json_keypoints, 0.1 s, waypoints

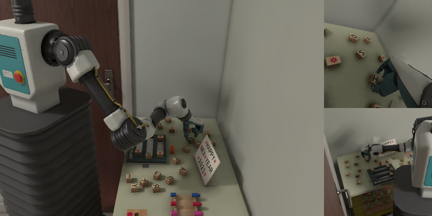R 395 -498 855, -4 -7 -100, 89 -46 0, 21, tips 15 22 125, 15 72 125, 6 44 74, -10 40 66, -21 39 59. Base. Camera -671 -852 1583, 80 39 -46, 45 -89 2
{"arm": {"points": [399.2, -489.6, 974.9, 376.7, -488.7, 855.2, 412.9, -507.7, 855.3], "thumb": [15.3, 21.7, 124.6], "index": [15.3, 71.6, 125.0], "middle": [6.2, 43.5, 74.0], "ring": [-9.8, 40.0, 66.1], "little": [-21.5, 39.0, 59.5]}, "base": [0.0, 0.0, 0.000]}

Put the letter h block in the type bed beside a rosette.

{"arm": {"points": [399.0, -489.6, 963.1, 376.8, -488.9, 843.5, 412.6, -507.6, 843.6], "thumb": [15.5, 22.0, 124.6], "index": [15.2, 70.8, 125.0], "middle": [6.1, 44.1, 72.5], "ring": [-9.8, 40.1, 65.4], "little": [-21.0, 39.1, 58.6]}, "base": [0.1, 0.3, 0.001]}
